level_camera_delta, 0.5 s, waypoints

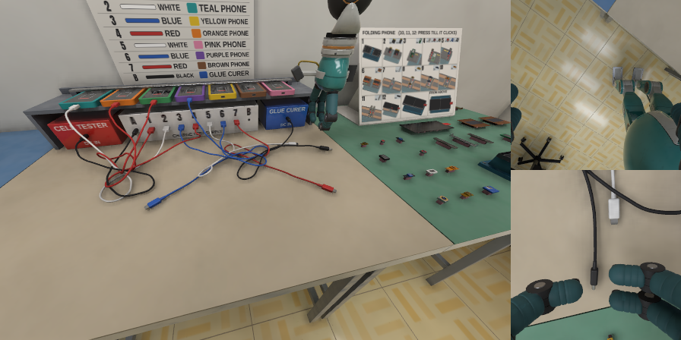R 160 184 404, 1 100 1, 2 -1 100, 20, tips 0 -19 130, 12 18 131, -12 18 131. L -401 -235 -157, 0 100 0, 70 0 72, 126, tips 0 75 145, 12 -74 147, -12 -74 147. Base. Head -46 39. Camera 255, 0 63 78, 100 0 0

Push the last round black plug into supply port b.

R535517493500538501501t500499500i500500500m500500500 L500500500 B500500500 E501500
